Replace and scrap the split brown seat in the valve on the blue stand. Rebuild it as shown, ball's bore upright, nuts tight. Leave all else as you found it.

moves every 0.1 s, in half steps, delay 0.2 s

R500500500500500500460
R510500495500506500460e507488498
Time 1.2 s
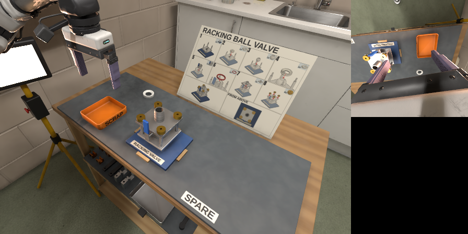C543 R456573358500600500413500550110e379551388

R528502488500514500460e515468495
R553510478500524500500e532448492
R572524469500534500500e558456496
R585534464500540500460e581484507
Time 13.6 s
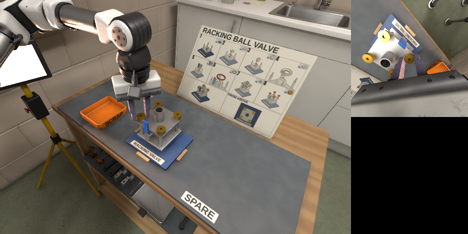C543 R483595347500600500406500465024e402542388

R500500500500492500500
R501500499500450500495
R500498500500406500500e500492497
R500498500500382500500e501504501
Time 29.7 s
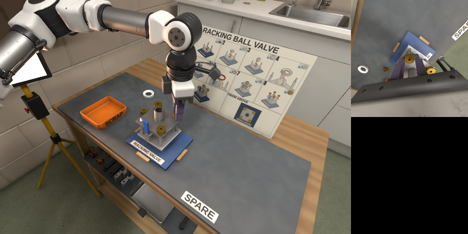C543 R510595351500600500518500402027e425541383

hold
hold
hold
hold
hold
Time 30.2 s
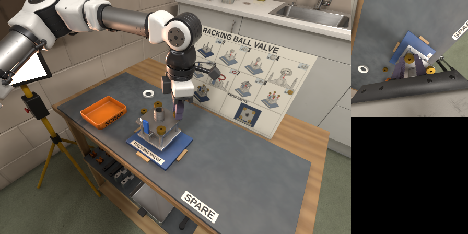C543 R510595351500600500518500402025e425541383

R500500500500492500494
R500500500500450500500e501496499
R500500500500406500500e503510503
R500500500500382500500
R500498500500378500500e503502500
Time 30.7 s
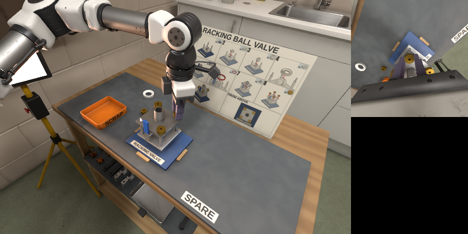C543 R510595351500600500541500409025e425541383

R500496500500378503500e501498499
R501498501499386501500
R501496501500426500500
R499498501
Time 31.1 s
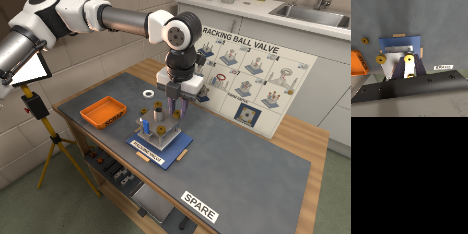C543 R510594351500600499596500473025e425540383

hold
R500500500501500501500
hold
R500500500500500500500
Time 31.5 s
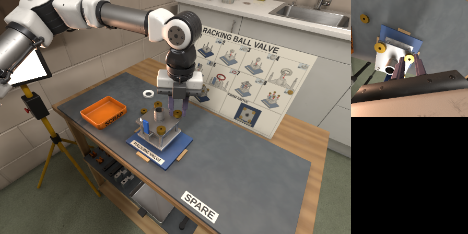C543 R510594351500600499600499495025e425538382

R500498500
R503488497500510500500
R508480488500526500500
R520484467500554500500
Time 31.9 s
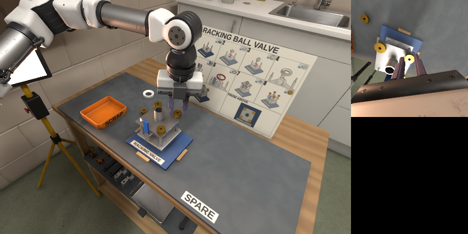C543 R510594351500600500600500495025e425538382

R529498448500582500500
R535518439500600500500
R533534441500606500500
R531552447499610499500
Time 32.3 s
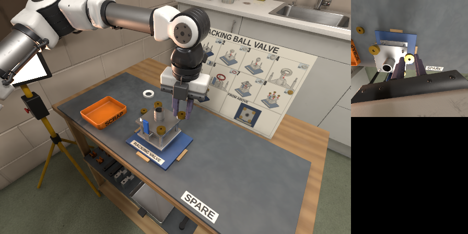C543 R514592344500600500591500459025e431539381

R525562455499610499500e541560497
R519570468500610497500
R513576477500610497500
R508578483500608500500
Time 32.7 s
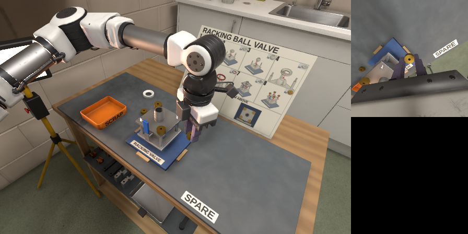C543 R520603332500600500526500403025e443553379

R505574488500602500500
R503558494500576500500
R501540499499548499500
R500520500500522500500
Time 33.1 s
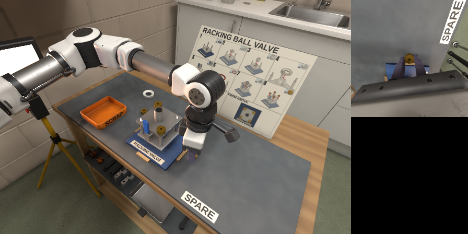C543 R522617329500600500459500409025e446561379

hold
R500502500500500500500
hold
R500502500500500500515
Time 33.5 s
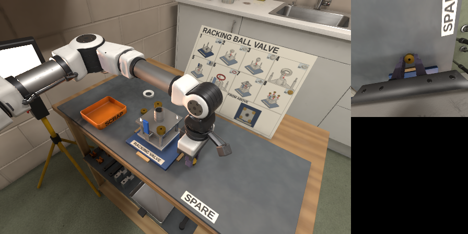C543 R522622329500600500440500420025e446564379

R500502500500500500508
hold
hold
hold
hold
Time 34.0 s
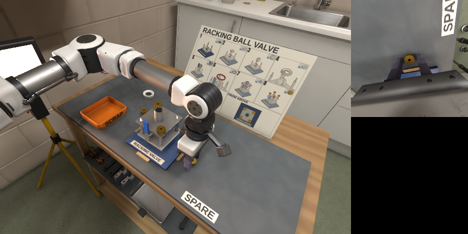C543 R522623329500600500440500420033e446564379

R500496500
R500480500500506500500
R499456501500512500500
R494430503500524500500
R487410505500536500500
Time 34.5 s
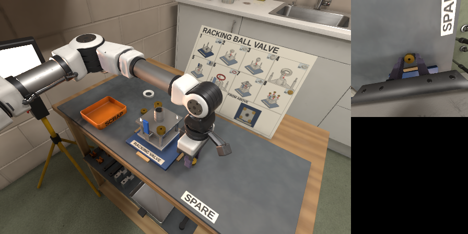C543 R522620329500600500438500422033e446562379

R476400508500544500500
R464400510500546500500
R447412513500546500500
R434428518500546500500e440454518
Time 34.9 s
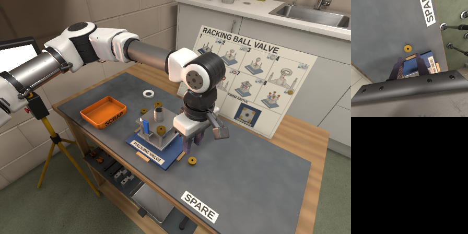C543 R519604330501600500422500438033e443555379

R430456520500540500500e436464519
R431482518501534501500
R447514513500528503500
R465534508499524501500
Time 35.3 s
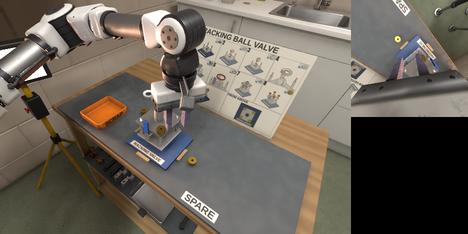C543 R507588333501600500406501466033e432547383

R483540503499514501500
R493534502500506500500
R500520500
hold
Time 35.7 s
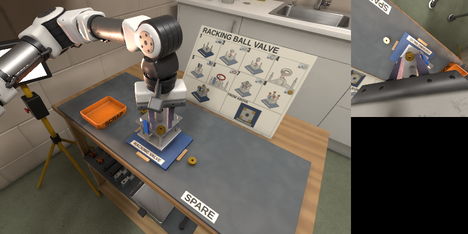C543 R498594336500600500402500483033e425551387

R500500500
hold
R500500500500500500468
hold
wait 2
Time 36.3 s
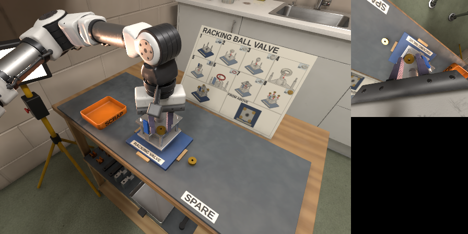C543 R498596335501600500401500483033e424552387

hold
hold
R497500500499492501500
R499500501500450503500
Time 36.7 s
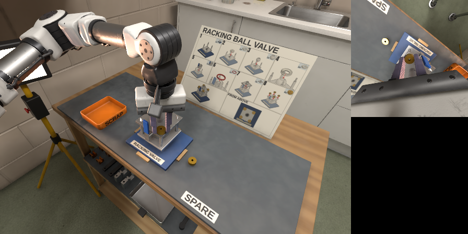C543 R498596336501600500401501483025e425552387

R500500500500406503500
R500500500500382503500
R499500501500376503500
R499500501500376503500
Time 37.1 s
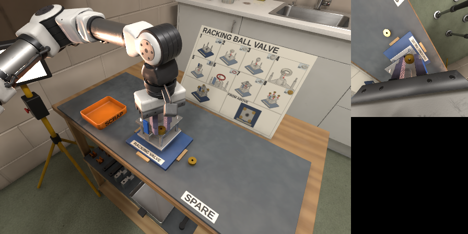C543 R499596336500600500419500442025e424549386

R499500501500386500500
R500500500500426500500
hold
hold
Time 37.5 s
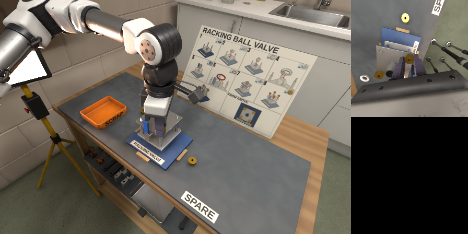C543 R499596335501600500489500401025e422540384

hold
R499500501500500500514
hold
R489500498
R470500494e483514509
R469498498500500500488e482526513
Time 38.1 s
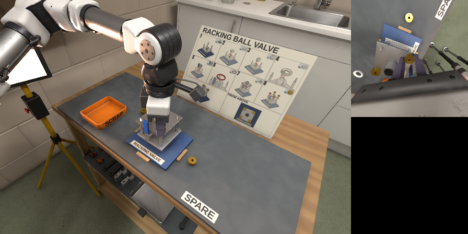C543 R498596336500600500494500400036e421538384

R485500510e488530513
R516500515e513522504
R555500505
R565500495
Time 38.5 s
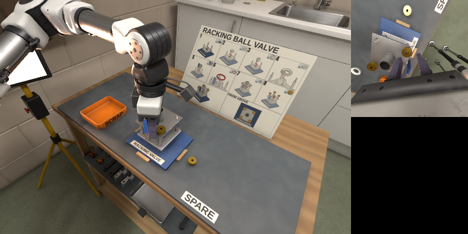C543 R494596337501600500494500400027e419544386

R541500491
R491500489
R446498493
R436498504
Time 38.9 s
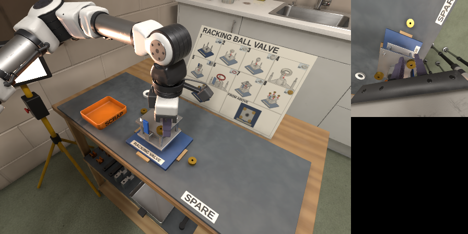C543 R503596335500600500494500400027e426543384

R461498510
R510500512
R555502508
R564502496
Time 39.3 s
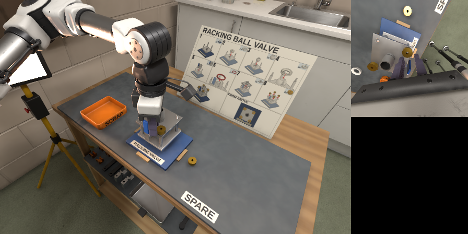C543 R494596336501600500494500400027e419543386

R538502492
R490500488
R446498493
R436498504
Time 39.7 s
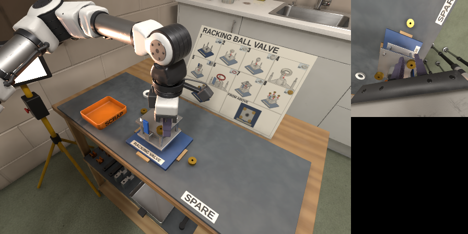C543 R503596335500600500494500400027e426543384

R461498510499500501500
R510498512
R555502505
R564502496
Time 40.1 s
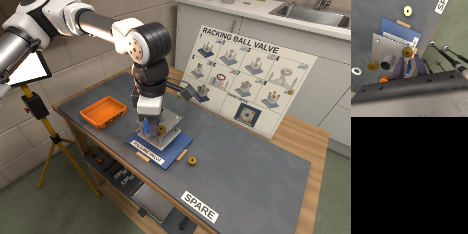C543 R494596336501600500494500400027e418543386

R538502492
R490500488
R445498492
R436498504e450506516
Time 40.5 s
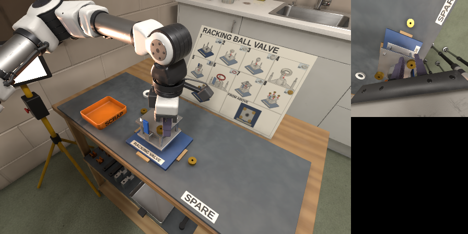C543 R503596335500600499494499400027e426543384

R461498510
R510500512
R555502508
R564500496
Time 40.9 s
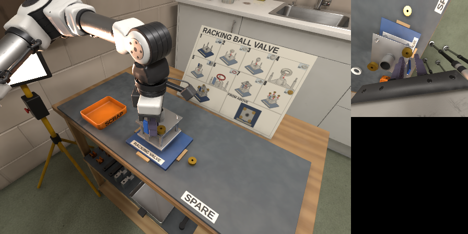C543 R494595336500600500494500400027e418544386

R539500490
R491500489
R446498493
R436498498
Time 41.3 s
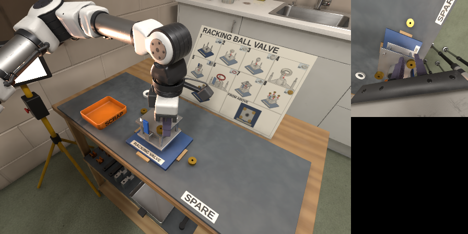C543 R503596335500600499494499400027e426543384

R462498494
hold
hold
R499502510
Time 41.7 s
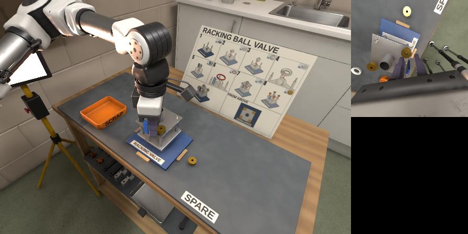C543 R494595335501600500494500400027e419543386

R506502517
R537500513
R565500500
R555500494
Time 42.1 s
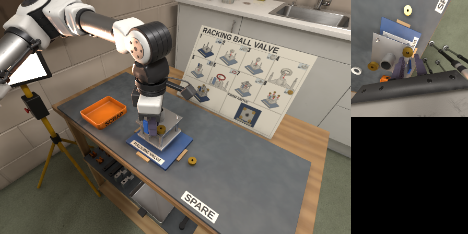C543 R495596336500600500494500400028e420543386

R517500488
R466498490
R436498498
R445498506
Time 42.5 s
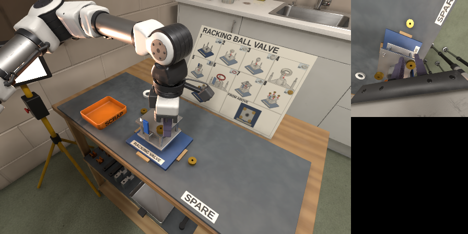C543 R502595335500600500494500400028e424543384

R482498513
R534500510
R565502500
R555502494
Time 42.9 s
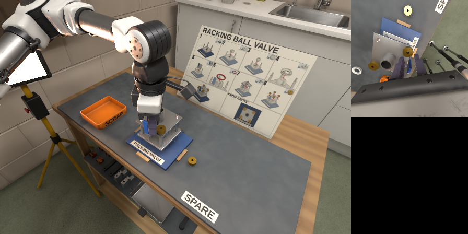C543 R495595337500600500494500400028e420543385

R517502488
R466498490
R436498498
R445498506e452508516
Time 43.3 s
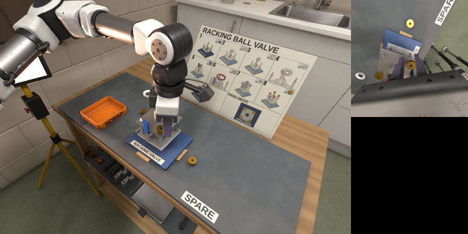C543 R502595335500600500494500400028e424542384

R482498513
R536500511
R565502500
R555502494
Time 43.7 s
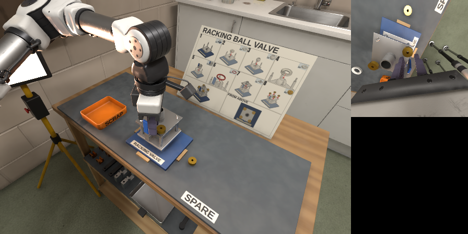C543 R495595337500600500494500400028e420544386

R517502488
R466498490
R436496498
R446498508
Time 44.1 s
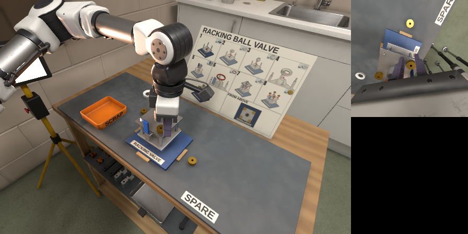C543 R502595335500600500494500400028e424543384

R483498512
R534500510
R564502502
R553502492
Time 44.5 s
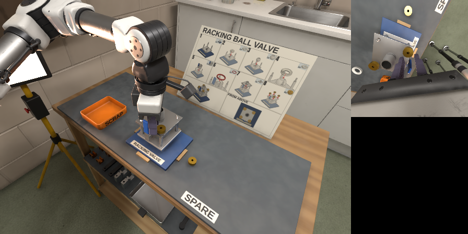C543 R494595336501600500494500400027e418543386

R517502488
R466498490
R435496500
R446498508
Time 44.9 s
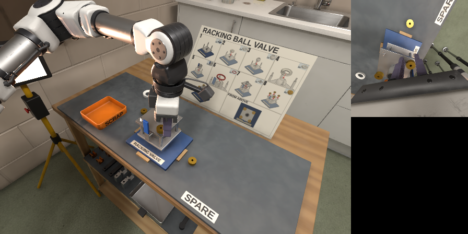C543 R502595335500600500494500400028e424543384

R482500513
R516502507
R532500495
R527500495
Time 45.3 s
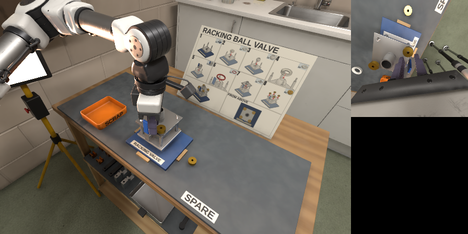C543 R494595336500600500494500400027e418543386

hold
R501500499
hold
R500500500500500500493
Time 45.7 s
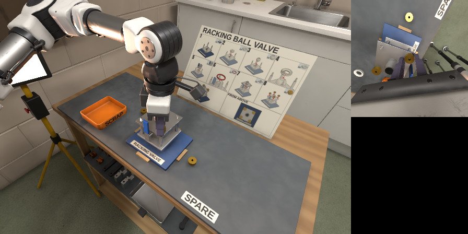C543 R498595336500600500495500400027e422543385

hold
R500500500
hold
R500500500500492500500
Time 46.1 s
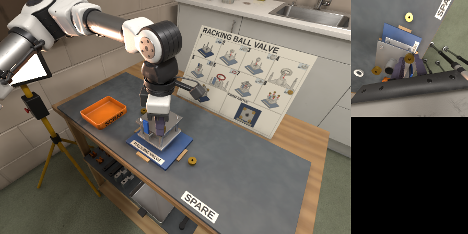C543 R498595336500600500495500400025e422543385

R500500500500450500500
R500500500500406500494e497482494
R500498500500382500500e499496499
R500498500500378500500e499496499
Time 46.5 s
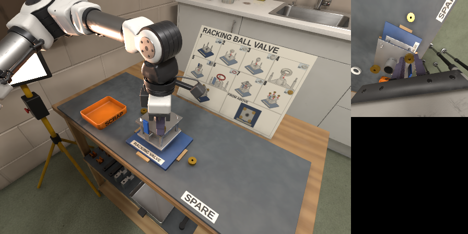C543 R498595335500600500518500402024e422540384

R500496500501378501500e504500498
R500496500501386501500
R501498501500426500500
hold
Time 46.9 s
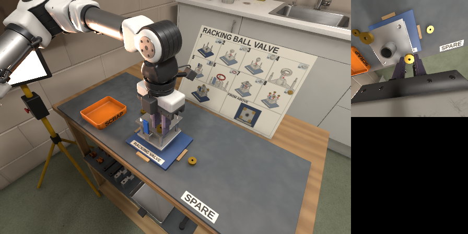C543 R498594335500600500582500442024e422540384

hold
R499500501500500500500
R500498500
R504488498500508500500
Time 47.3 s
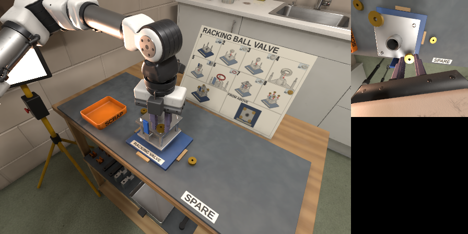C543 R498594335500600500596500472024e421538383

R514480491500522500500
R533484476500546500500
R552494464500570500500
R568510457500592500500e587538480
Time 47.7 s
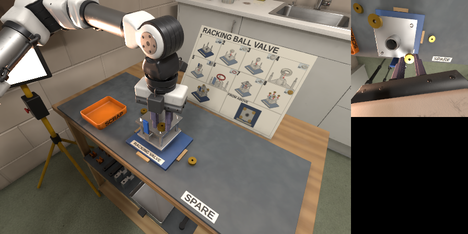C543 R500592334500600500592500461024e425538382

R573526451500604500500e591550475
R570546454501608499500
R564560458500608497500
R550574467499608499500
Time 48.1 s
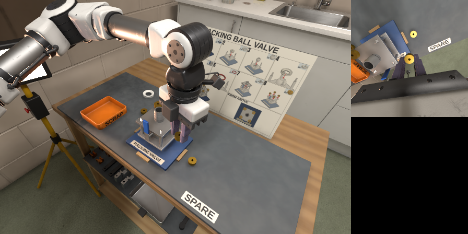C543 R513594326499600500556500417024e439544378

R539584473499608499500
R525588482499604499500
R512582490499594499500
R506562497500566497500
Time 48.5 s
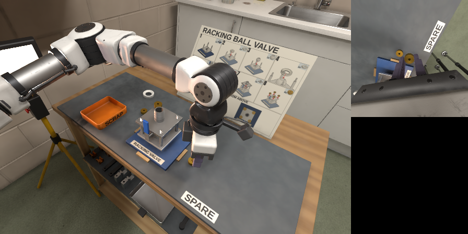C543 R524608319499600500480500402024e452556373

R501540499501538499500
R500520500500518500500
hold
hold
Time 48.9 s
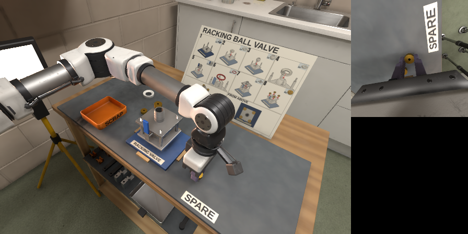C543 R526622317500600500436500424024e454564373

R500502500500498500514
R500502500500498500509
hold
R500502500500500500500
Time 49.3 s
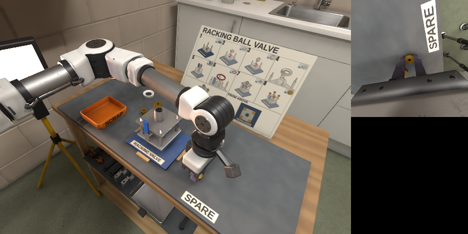C543 R526623317500600500433500425025e454565373

R500496500
R499478501500502500500
R496456504500504500500
R491432516500506500500
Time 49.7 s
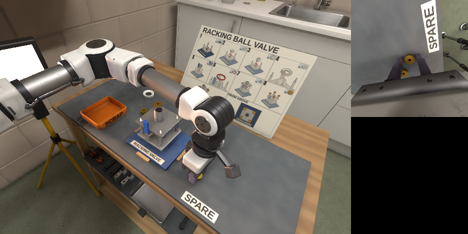C543 R526622317500600500433500426038e454565373

R481416529500510500500
R470412544500514500500
R462414555500514500500e450470527
R456422565499514501500
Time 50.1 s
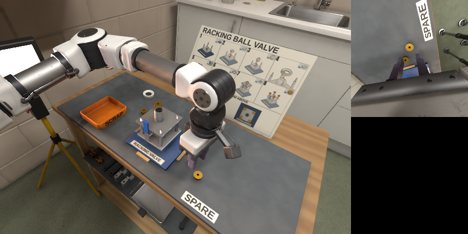C543 R523607321500600500429500430033e451558375

R452430573499514501500e430458528
R448440577500514500500e417448527
R444446581501514501500
R441458584501514501500
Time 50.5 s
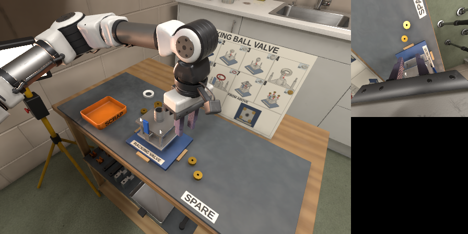C543 R512590338501600500421500439033e434548382

R441474587500514500500
R446496578500512500500e421488517
R453516565500510500500e430488511
R466538545501510501500e452506510
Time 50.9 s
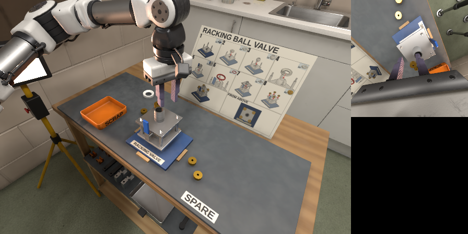C543 R500584355501600500415500447033e417546387

R481554529500510500500
R493552513
R497538503
R499520499
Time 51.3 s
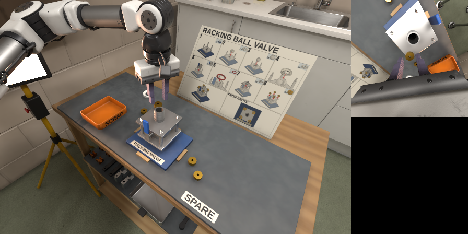C543 R495594362501600500412500452033e409549389

hold
hold
hold
R500500500500500500468
